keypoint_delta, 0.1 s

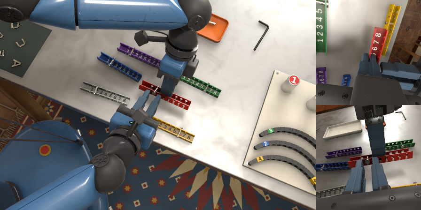R 2 718 273, 38 41 83, 91 0 -42, 17. L 41 728 298, -17 91 -37, -39 -40 -83, 2. Camera 792, 2 94 34, 100 -3 0

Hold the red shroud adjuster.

R502501508500500499500500499 L500500500502501504499498497
